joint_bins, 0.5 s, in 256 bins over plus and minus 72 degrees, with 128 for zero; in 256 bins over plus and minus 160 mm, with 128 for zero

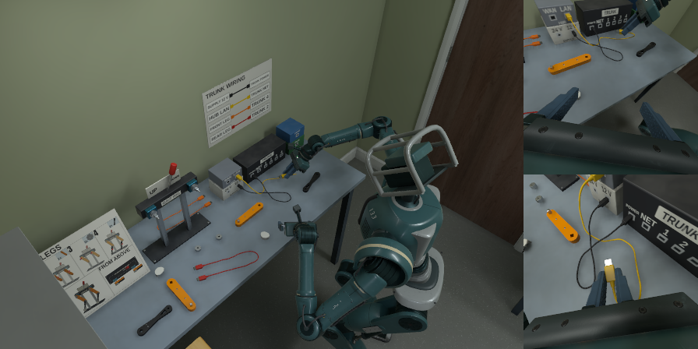R joints 85 67 -96 102 -94 42 -1, 548 -274 82, 51 37 -78, 59 -81 1, 16. L joints 35 35 -36 135 -124 78 2, 400 41 146, 40 -65 -64, -88 -46 -8, 110. Torso joints 294. Base. Camera 114 1048 1443, 28 -66 -70, -92 -38 -1

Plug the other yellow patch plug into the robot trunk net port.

127 117 129 128 87 140 194 0 128 128 128 128 128 128 128 255 128 128 128 128
